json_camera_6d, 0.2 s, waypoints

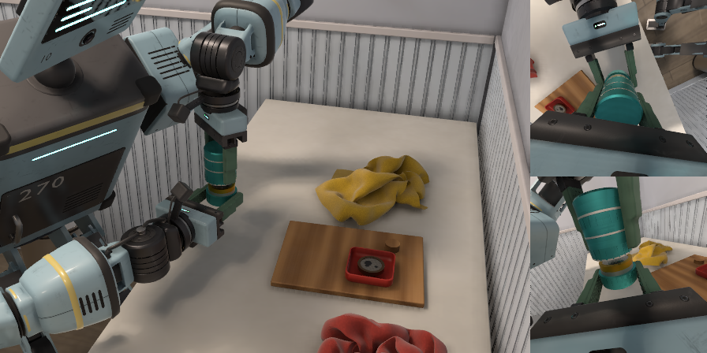R -78 34 1099, 53 -42 74, 85 26 -46, 55. L -79 -14 1070, -2 87 50, -50 -44 74, 56. Base. Camera 719, 1 -86 -50
{"right": {"position": [-0.078, 0.034, 1.099], "rotation": [-0.002, -0.868, -0.496, 0.849, 0.261, -0.460], "gripper": 0.055}, "left": {"position": [-0.079, -0.014, 1.070], "rotation": [-0.864, 0.238, -0.443, -0.503, -0.440, 0.744], "gripper": 0.056}, "base": [0.000, 0.000, 0.000]}

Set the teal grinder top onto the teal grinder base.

{"right": {"position": [-0.078, 0.033, 1.099], "rotation": [-0.003, -0.868, -0.496, 0.848, 0.261, -0.461], "gripper": 0.044}, "left": {"position": [-0.077, -0.005, 1.075], "rotation": [-0.860, 0.241, -0.450, -0.510, -0.433, 0.743], "gripper": 0.044}, "base": [0.000, 0.000, 0.000]}
